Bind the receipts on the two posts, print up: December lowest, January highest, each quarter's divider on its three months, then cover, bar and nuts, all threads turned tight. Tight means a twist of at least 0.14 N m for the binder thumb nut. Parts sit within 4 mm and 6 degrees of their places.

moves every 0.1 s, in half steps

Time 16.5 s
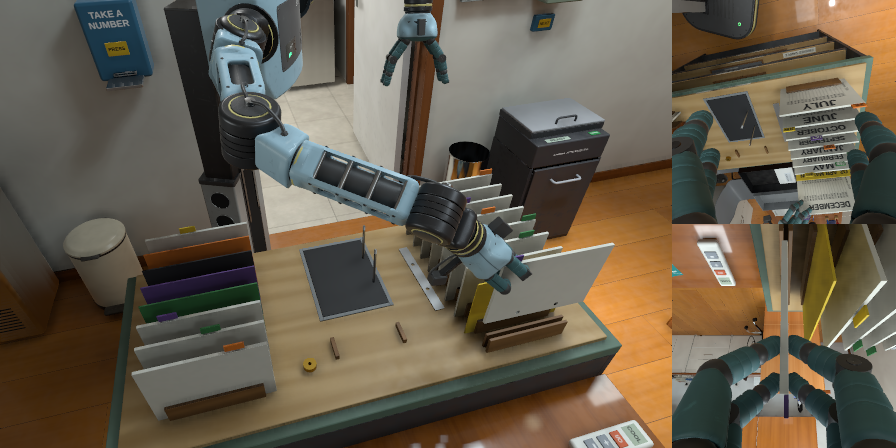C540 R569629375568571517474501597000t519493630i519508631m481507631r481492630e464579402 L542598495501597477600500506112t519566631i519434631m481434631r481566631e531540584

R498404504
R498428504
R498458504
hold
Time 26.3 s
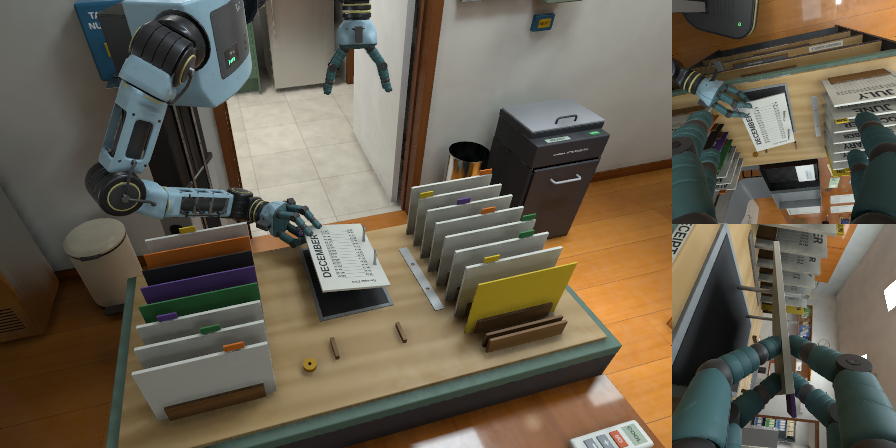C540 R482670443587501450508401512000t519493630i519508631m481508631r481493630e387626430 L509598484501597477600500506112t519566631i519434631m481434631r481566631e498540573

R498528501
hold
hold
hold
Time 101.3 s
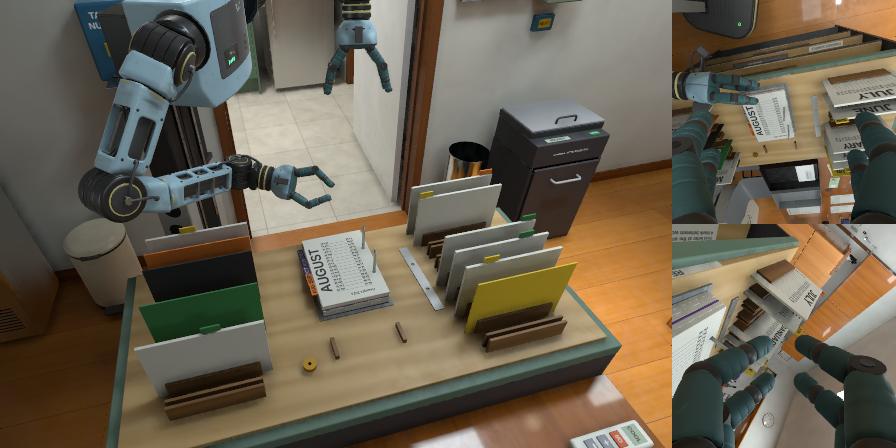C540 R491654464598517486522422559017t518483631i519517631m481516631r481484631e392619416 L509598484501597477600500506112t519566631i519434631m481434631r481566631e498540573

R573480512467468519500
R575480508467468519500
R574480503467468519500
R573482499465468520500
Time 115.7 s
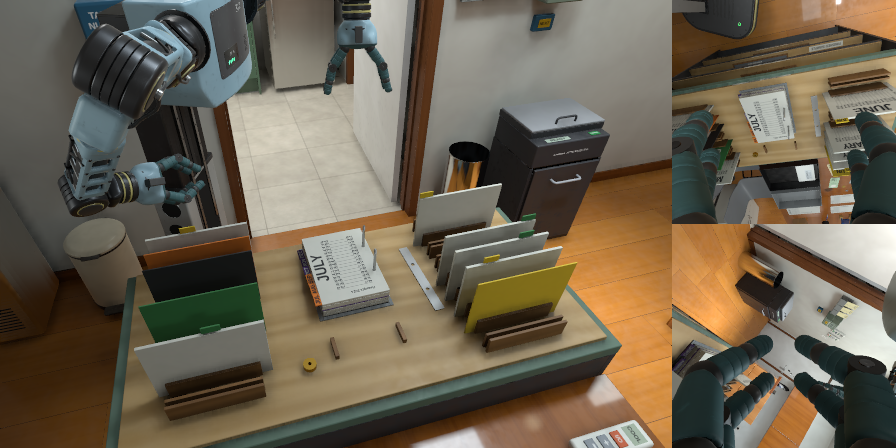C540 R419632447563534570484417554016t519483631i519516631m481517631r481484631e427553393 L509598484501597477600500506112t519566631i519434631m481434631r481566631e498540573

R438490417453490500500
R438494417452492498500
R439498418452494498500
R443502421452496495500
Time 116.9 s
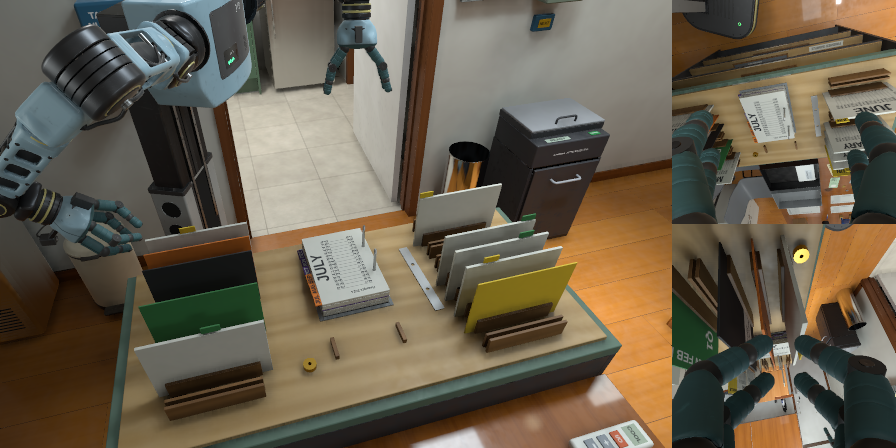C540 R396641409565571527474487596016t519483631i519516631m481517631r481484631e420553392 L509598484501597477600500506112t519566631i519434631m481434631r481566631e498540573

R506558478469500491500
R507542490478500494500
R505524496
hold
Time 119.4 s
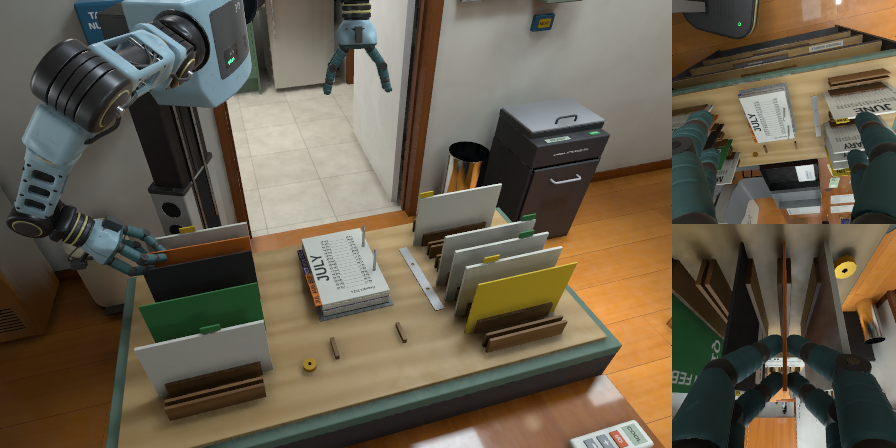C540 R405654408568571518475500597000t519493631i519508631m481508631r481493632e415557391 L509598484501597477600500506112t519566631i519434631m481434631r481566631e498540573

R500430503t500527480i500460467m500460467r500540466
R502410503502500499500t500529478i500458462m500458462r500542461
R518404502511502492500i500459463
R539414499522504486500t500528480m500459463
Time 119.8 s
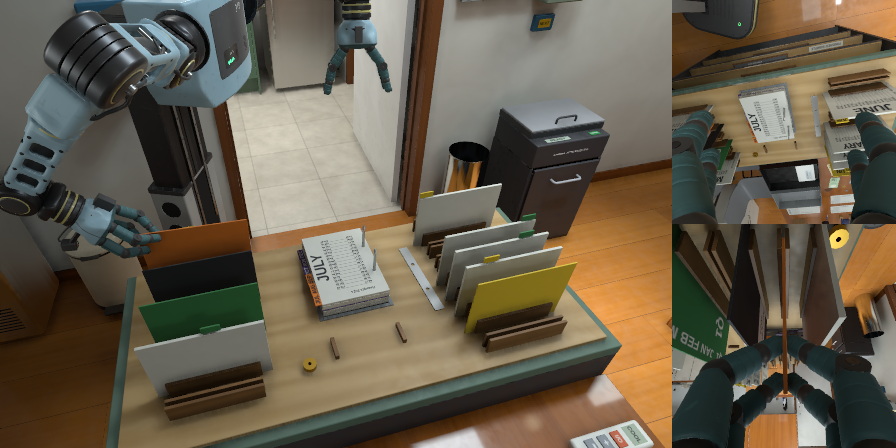C540 R406640408569570519475498597000t519495630i519507630m481507630r481495631e421549393 L509598484501597477600500506112t519566631i519434631m481434631r481566631e498540573

R561434496533508481500
R574452493539508479500
R584466494544510478500
R591474493544512478500
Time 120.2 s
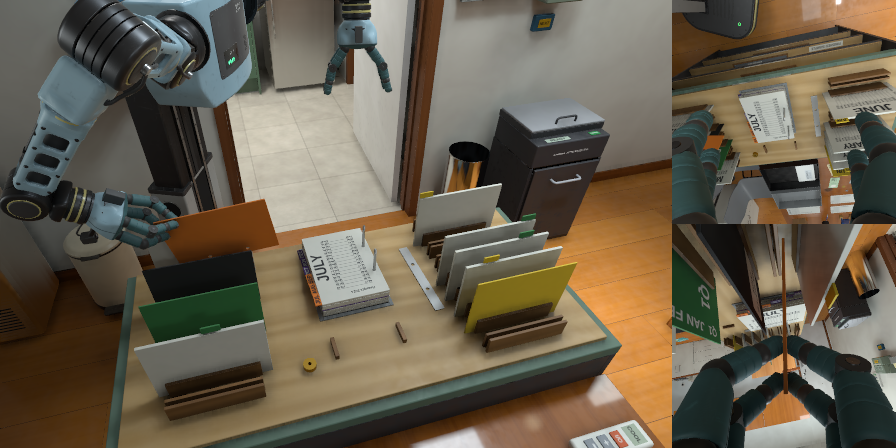C540 R419632407577557530479478595000t519495630i519507630m481507631r481495631e426544395 L509598484501597477600500506112t519566631i519434631m481434631r481566631e498540573

R598480496544512478500
R605484498542514480500
R612488501542516480500
R617490502542518480500
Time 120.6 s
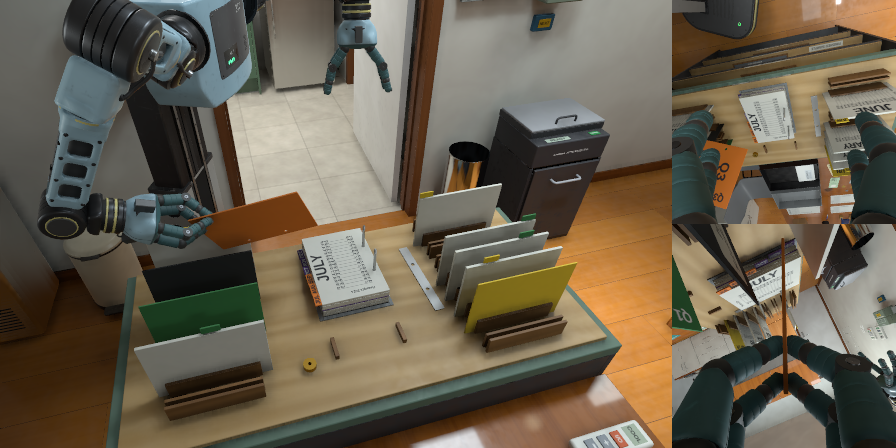C540 R437629406585540535483458589000t519495630i519507630m481507631r481495631e428542397 L509598484501597477600500506112t519566631i519434631m481434631r481566631e498540573

R623492503540520481500
R628492506540522481500
R633492513539526482500
R635494516537528483500
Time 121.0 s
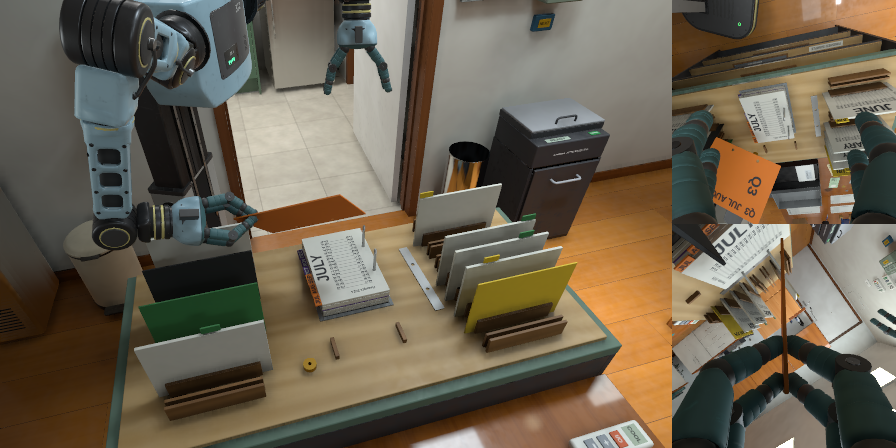C540 R459628407592523531488440579000t519495630i519507630m481507631r481495631e426542396 L509598484501597477600500506112t519566631i519434631m481434631r481566631e498540573

R637496522536530484500e483516490
R635498526535532487500e481526487
R628500534532536489500
R621502538531538492500
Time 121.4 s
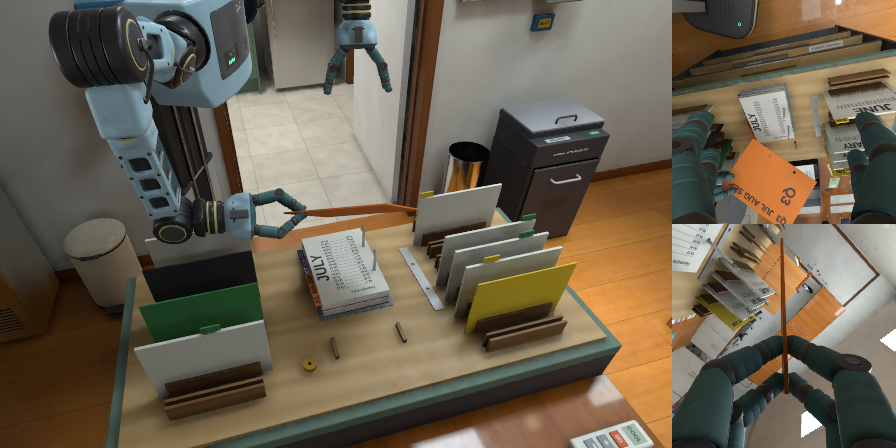C540 R482628411598510517496426567000t519495630i519507630m481507631r481495631e423545395 L509598484501597477600500506112t519566631i519434631m481434631r481566631e498540573

R607506546530538493500
R593508551528540495500
R574514555526540496500t500527481m500459462
R556518561526542498500
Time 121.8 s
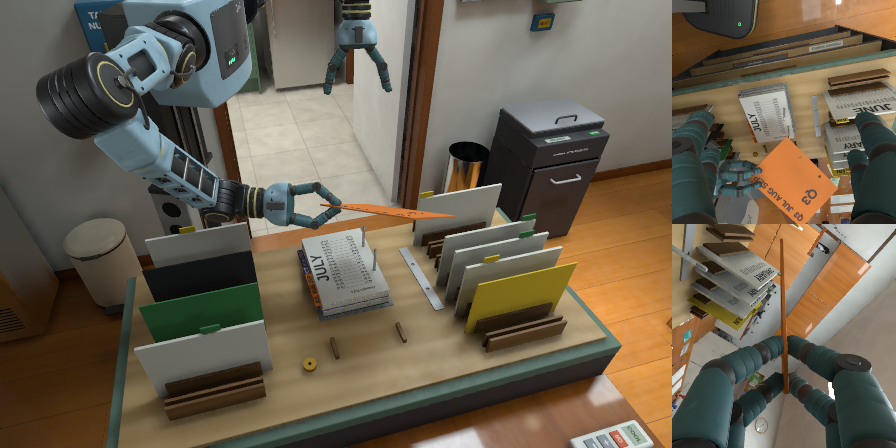C540 R497630418600506495507416554000t519495630i519507630m481507630r481495631e415560390 L509598484501597477600500506112t519566631i519434631m481434631r481566631e498540573

R535522566526542498500
R515528568524542500500
R491534573524540500500
R472538574526540498500
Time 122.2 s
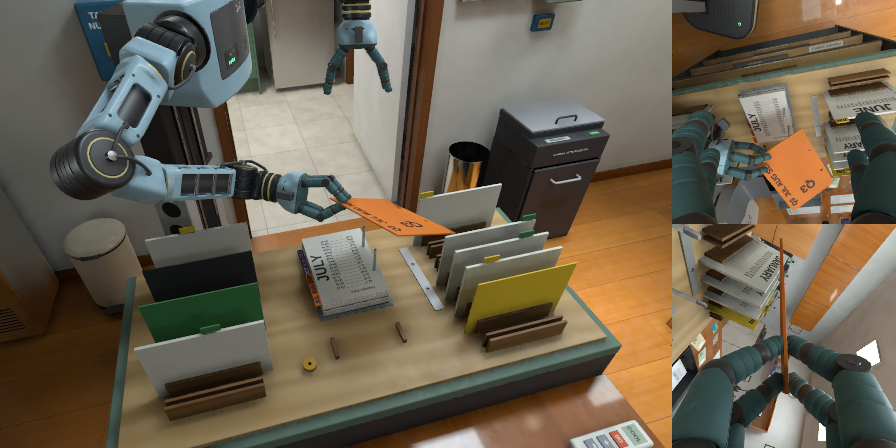C540 R499635428596507472518409538000t519495630i519507630m481507630r481495631e405588393 L509598484501597477600500506112t519566631i519434631m481434631r481566631e498540573

R449542576526540496500
R432546576526540496500
R421546572524536495500
R421544562521530495500
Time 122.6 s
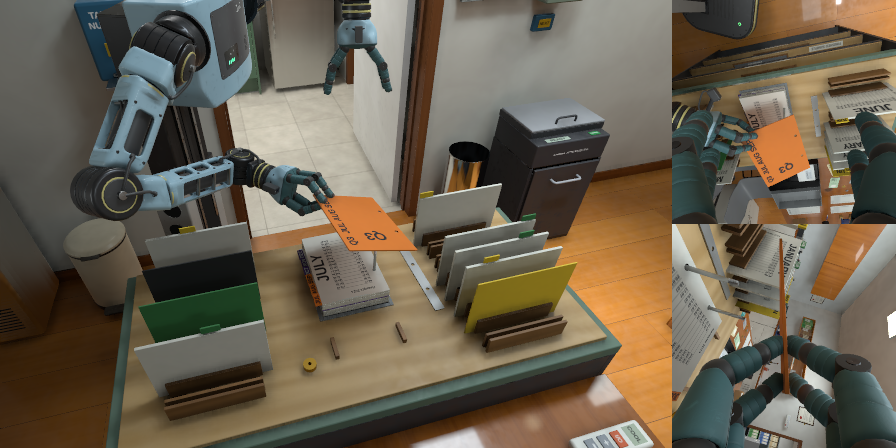C540 R490641438589510455522405521000t519495630i519507630m481507630r481495631e396612407 L509598484501597477600500506112t519566631i519434631m481434631r481566631e498540573

R442544542514520495500
R466542525508512497500
R485530511
hold
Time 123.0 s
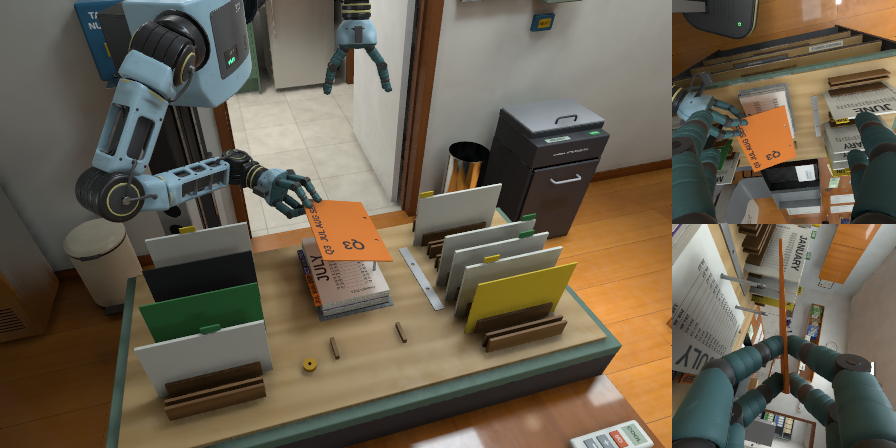C540 R482648444584512447522403513000t519495630i519507630m481507630r481495631e392618415 L509598484501597477600500506112t519566631i519434631m481434631r481566631e498540573

hold
hold
hold
R497502502503500500500
R497506502506500501500
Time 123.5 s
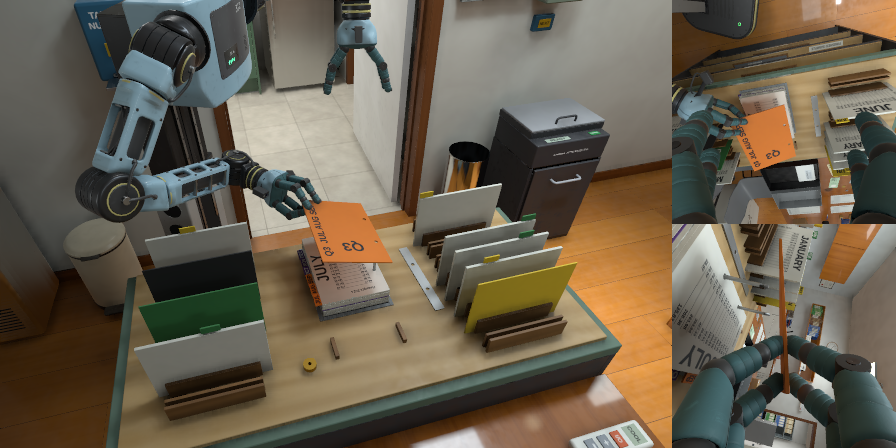C540 R482649443584513447522403512000t519495630i519507630m481507630r481495631e392618415 L509598484501597477600500506112t519566631i519434631m481434631r481566631e498540573

R498512504506500501500t500526482i500459462
R500516503
R500516503
R498512501
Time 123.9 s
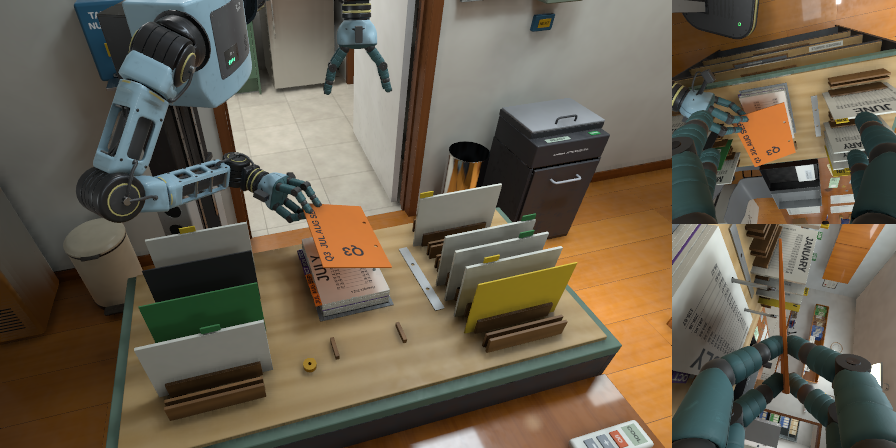C540 R482652444584514447523403510000t519495630i519507630m481507630r481495631e392619416 L509598484501597477600500506112t519566631i519434631m481434631r481566631e498540573

R497510502
R497512502
R498524504
R498536504500500500500
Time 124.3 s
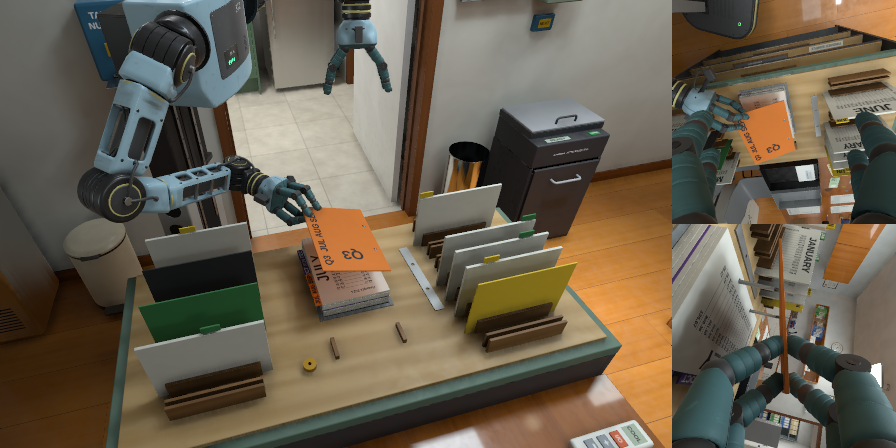C540 R482655444584514447523403510000t519495630i519507630m481507630r481495631e392619417 L509598484501597477600500506112t519566631i519434631m481434631r481566631e498540573

R497546502
R497550502
R498548501
R498542501
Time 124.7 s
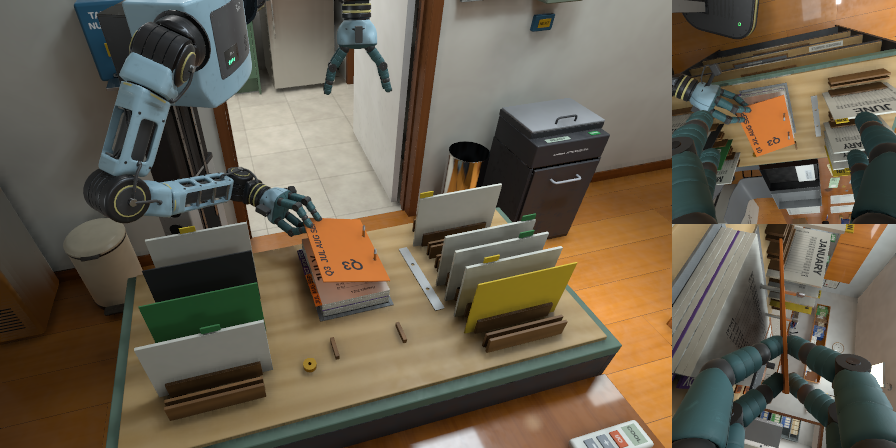C540 R482663444584514447522403510000t519495630i519507630m481507630r481495631e392622419 L509598484501597477600500506112t519566631i519434631m481434631r481566631e498540573

R498528501
R497514502
hold
hold
hold
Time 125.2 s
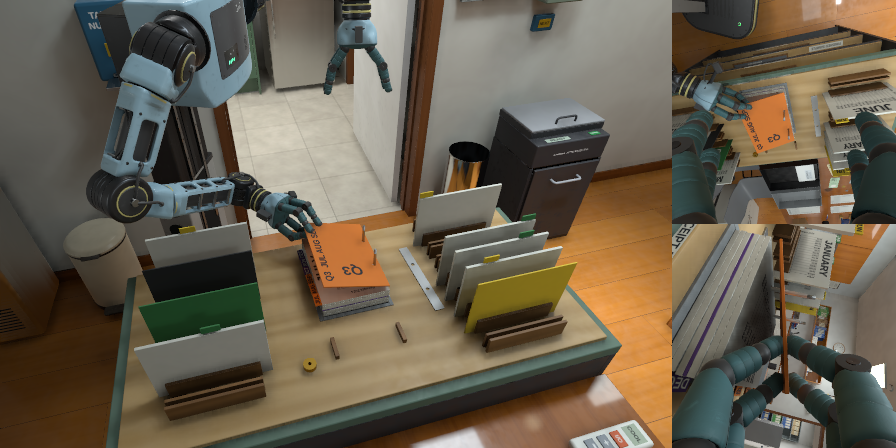C540 R482666444584514447523403510000t519495630i519507630m481507630r481495631e393623421 L509598484501597477600500506112t519566631i519434631m481434631r481566631e498540573

Rt500514492i500475484m500475484r500525484
Rt500501500i500501500m500499500r500499500
Rt500498500i500502500m500502500r500498500
Rt500496500i500504500m500504500r500496500
Rt500491500i500507500m500508500r500491500
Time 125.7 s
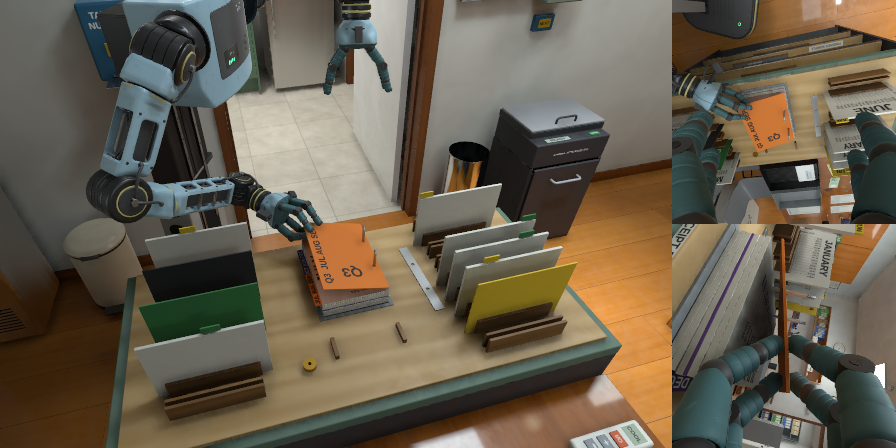C540 R482666444584514447523403510001t519493630i519510631m481509631r481492631e393623421 L509598484501597477600500506112t519566631i519434631m481434631r481566631e498540573

Rt500490501i500508500m500508500r500490500
Rt500494501i500505500m500506500
Rr500497500
hold
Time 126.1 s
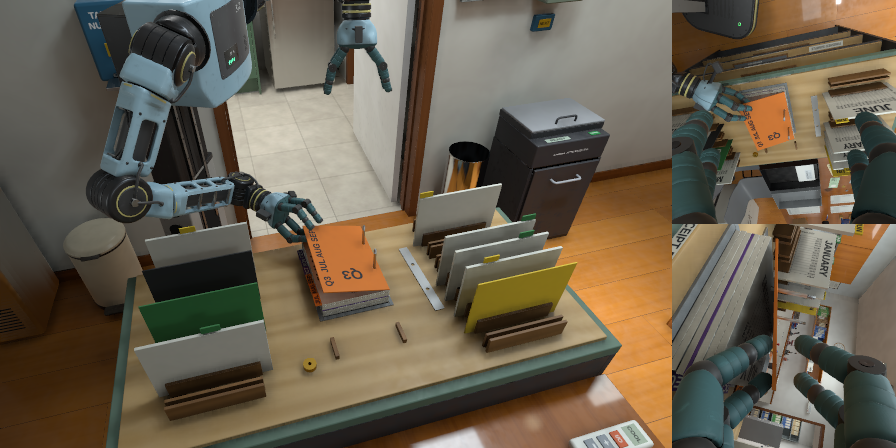C540 R482666444584514447523403510016t519484631i519516631m481517631r481482631e393623421 L509598484501597477600500506112t519566631i519434631m481434631r481566631e498540573

R498496501r500502500
hold
R498494501
R489496505
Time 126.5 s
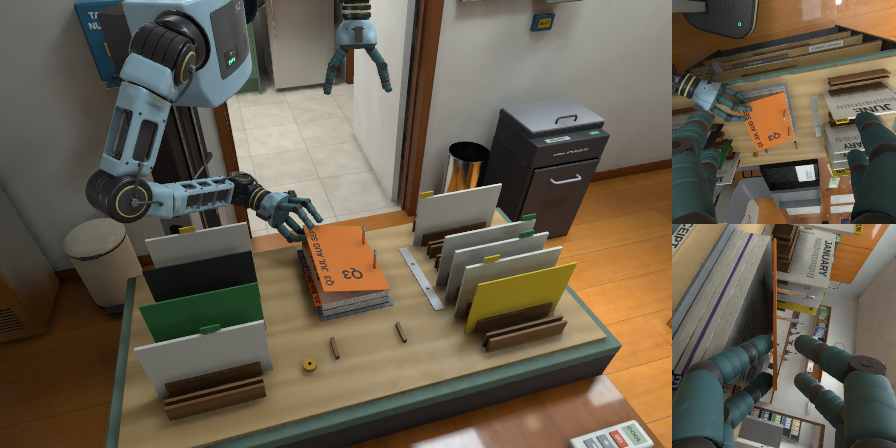C540 R482666444584514447523403510016t519484631i519516631m481517631r481483632e393623420 L509598484501597477600500506112t519566631i519434631m481434631r481566631e498540573

R471496514
R450498523
R437498528
R445494533497496502500
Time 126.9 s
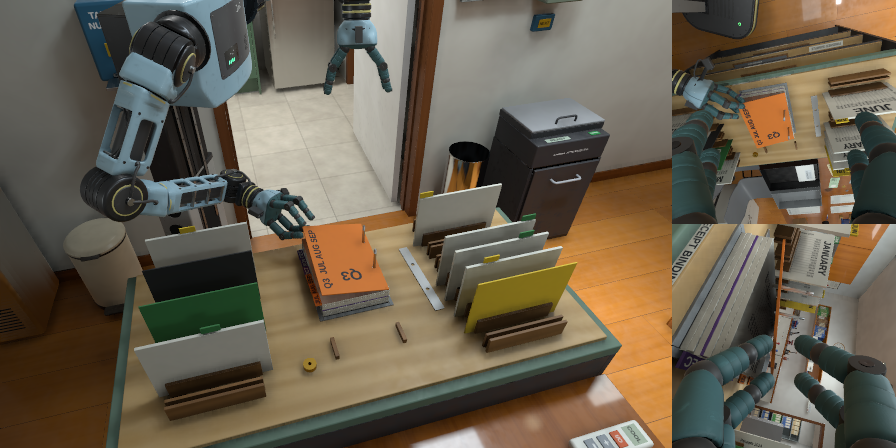C540 R476665446584515448523403510016t519484631i519516631m481517631r481484631e390622421 L509598484501597477600500506112t519566631i519434631m481434631r481566631e498540573

R464486536492490506500
R488480538484482512500
R510472542476474515500
R528470542473470517500
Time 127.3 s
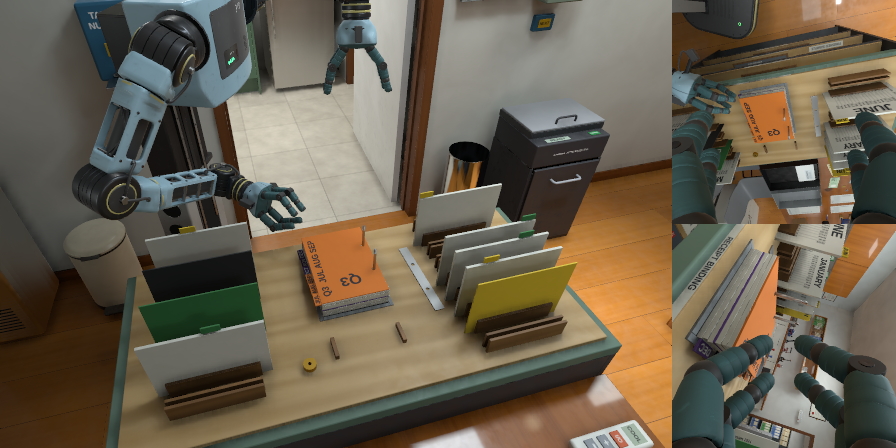C540 R472663451586515452526405516016t519484631i519516631m481517631r481484631e388620420 L509598484501597477600500506112t519566631i519434631m481434631r481566631e498540573

R539470541471466518500
R547472535470466517500
R554474530468466518500
R562476524468466518500
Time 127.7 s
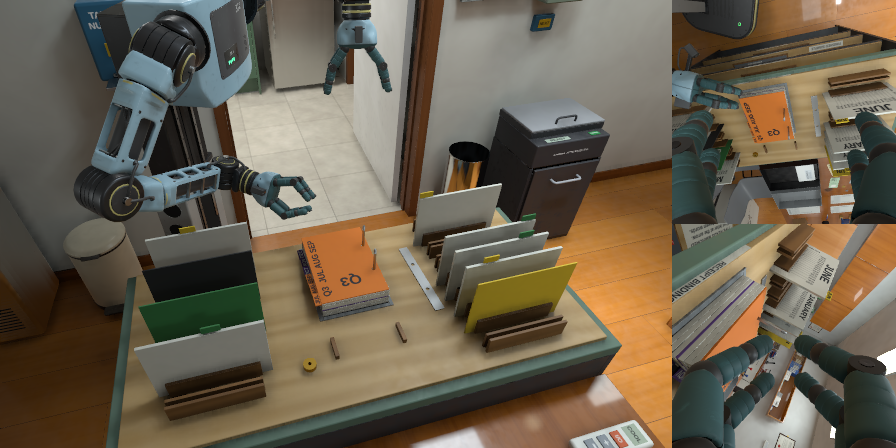C540 R480658459593518468531414540016t519484631i519516631m481517631r481484631e391619417 L509598484501597477600500506112t519566631i519434631m481434631r481566631e498540573

R567478521468468518500
R571478516468468518500e545492470
R574480511468466518500
R575480505470466519500
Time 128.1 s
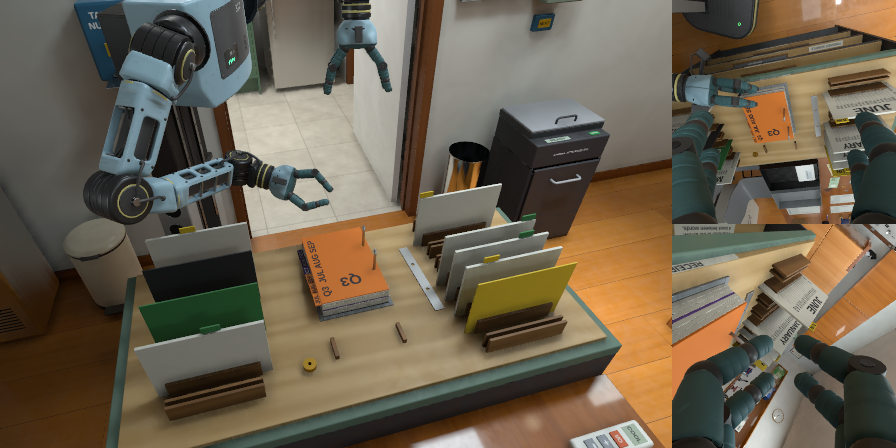C540 R490655461595523479530424558016t519484631i519516631m481517631r481484631e398618413 L509598484501597477600500506112t519566631i519434631m481434631r481566631e498540573

R576482499470466519500
R575482495470468519500
R576484489468468518500
R577484487468468518500
